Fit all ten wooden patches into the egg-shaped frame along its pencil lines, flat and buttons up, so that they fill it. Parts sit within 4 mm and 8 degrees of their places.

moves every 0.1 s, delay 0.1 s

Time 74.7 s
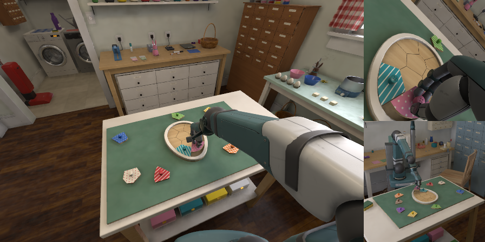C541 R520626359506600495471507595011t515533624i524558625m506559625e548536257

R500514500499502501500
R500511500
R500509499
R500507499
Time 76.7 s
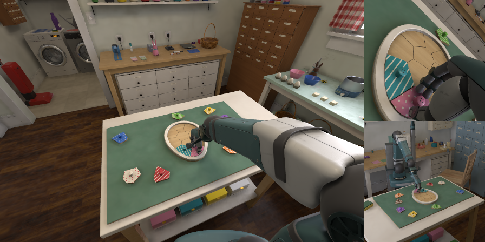C541 R520634358505600493473508596023t515527624i524565625m506566625e547536261

R501487501
R503483509500502500500
R507484520499503500500
R511489534498505500500
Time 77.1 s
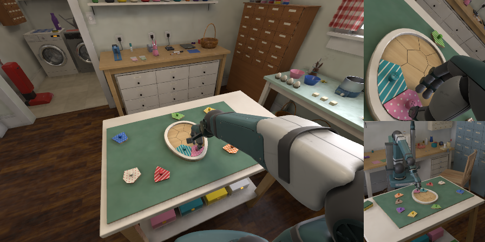C541 R521630360505600493474508596024t515527624i524566625m506566625e547536260

R514494545498506500500
R518498555497507500500
R521500561496508500500
R523501565495508500500
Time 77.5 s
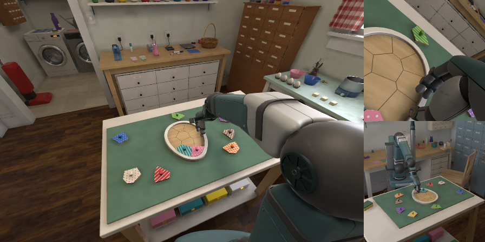C541 R527626380504599488483513598024t515527624i524566625m506566625e545537275

R523501565495507500500
R523501565495507500500
R523501565495506500500
R523500564495506500500
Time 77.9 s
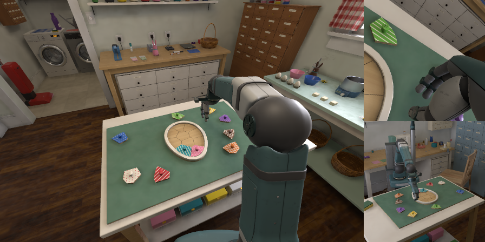C541 R536627407502598479494521598024t515527624i524566625m506566625e544546301

R521501562496505500500
R518502555498504500500
R516505547499503500500
R512509533500503500500
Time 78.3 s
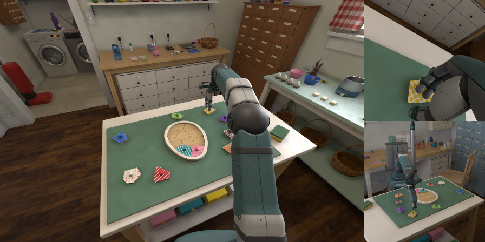C541 R543627429500596473499527596024t515527624i524566625m506566625e547566326

R508511522500502500500
R504507511
hold
hold
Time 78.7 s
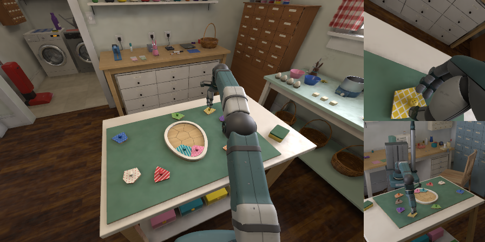C541 R546631439499596472502528596024t515527624i524566625m506566625e548582337

hold
R499506500t500505500i500497500m500496500
R499511499
R499513499t500505500i500496500m500496500
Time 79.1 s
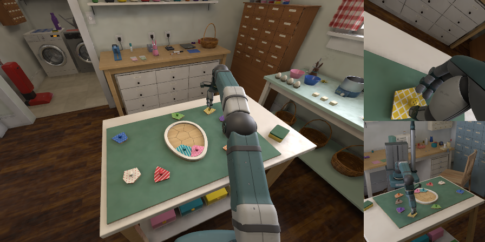C541 R546633439499596472502528596020t516529624i524564625m506565625e548582337

R500511499t500504500i500496500m500496500
R500507500t500504500m500496500
Rt500499500i500496500m500496500
Ri500496500m500501500
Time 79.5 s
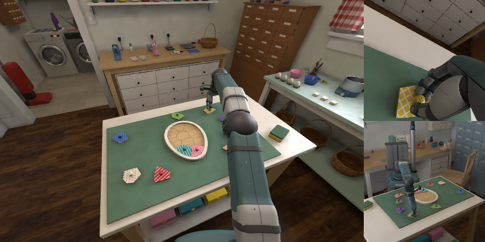C541 R546636439499596472502528596012t516533625i524560625m506560625e548580336

Ri500498500
Rt500505499i499501500m500499500
Rt500506499
hold
R500499500
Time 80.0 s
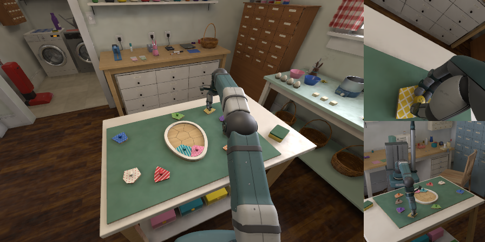C541 R546636439499596472502528596012t515533624i523559625m507560625e548581336

R500494500t500503499
R500487498500499500500
R497479492500497499500i500499500m500498499
R493474484501495498500
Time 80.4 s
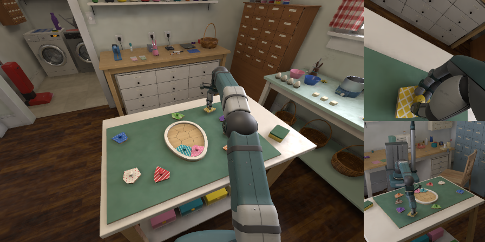C541 R546633438500596472501528596011t515534624i523560625m507560626e548580336

R487478469501491497500
R482486454501486496500
R478493445501482495500
R476497442500478493500
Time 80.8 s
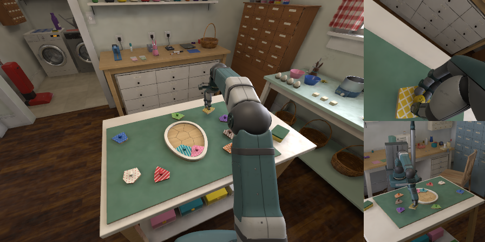C541 R540625424509596475487526596011t515534624i524560626m507560626e546563324

R476501442499475492500
R476502442499474492500
R476501442499476493500
R475501442499477494500
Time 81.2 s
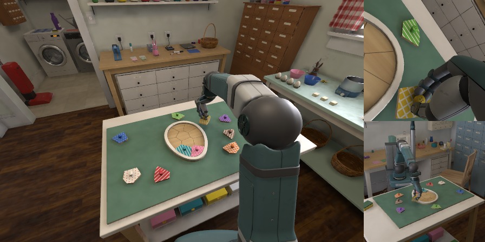C541 R532625400527595482457528586011t515534624i524560626m507560626e543547303

R477501447498481495500
R480501453498485496500
R485501464498489498500
R489500475499493499500
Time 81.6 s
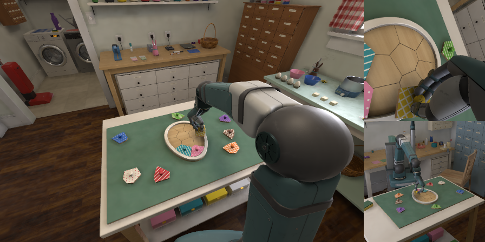C541 R524625379537592490439532572011t515534624i524560626m507560626e542539285

R493500487499497499500
R497500496499499500500
hold
hold
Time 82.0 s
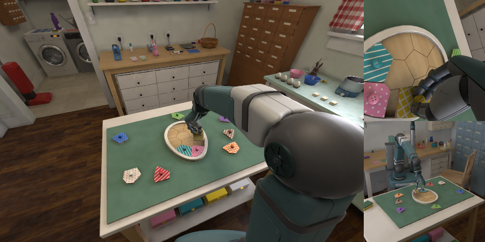C541 R522625374538592491436533569011t515534624i524560626m507560626e542538280

R499507498501499500500
R499513497502498500500t500501500
R499514498502498500500
R500511499
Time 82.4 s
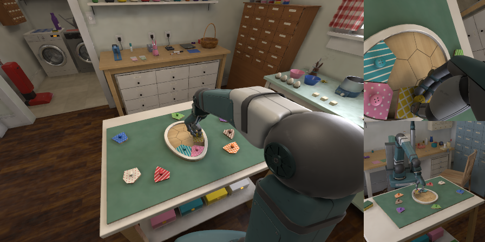C541 R522629374538592493435532568012t515534624i524560626m507560626e542538280

R500509500m500499499
R500507500
R501506500
R503506501
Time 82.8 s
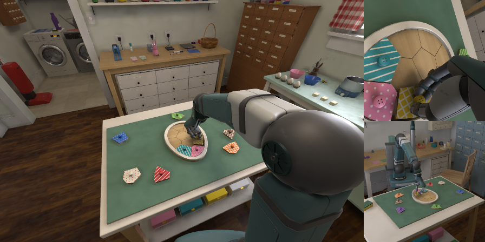C541 R522632374538592494434532568012t515533624i524560625m507560625e542538281

R504506501
R504505501500500500500
R503504500i500501500
R502503500
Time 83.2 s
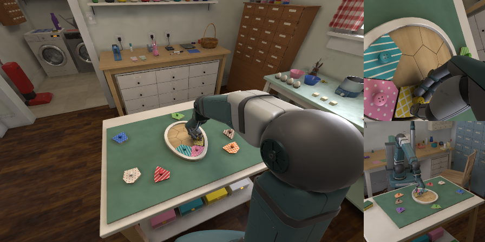C541 R523634374539592494435532569012t515532625i523558625m507559625e542539282

hold
hold
R503502498500499500500
R505503496500499499500
R505503496
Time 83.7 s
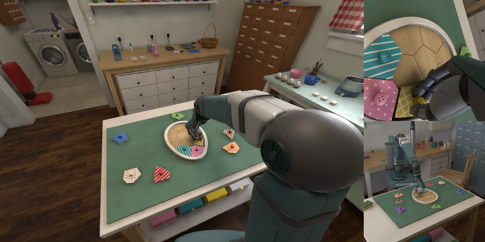C541 R523634374539592495434532569012t515532625i523558625m507559625e542538281

hold
hold
R503502499500498499500
R503502499500497498500
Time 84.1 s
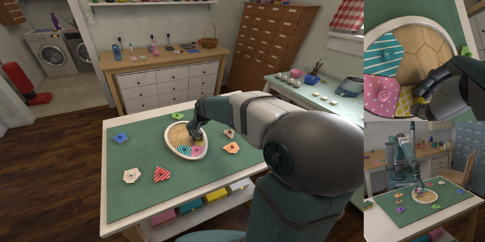C541 R524634373539592495434532568012t515532625i523558624m507560625e542538281

hold
R502503499
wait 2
Rt500502500
Rt501500500i501500500
Rt500498500i500502500m500502500
Rt500496500i500505500m500505500
Rt500495499i500506500m500506500
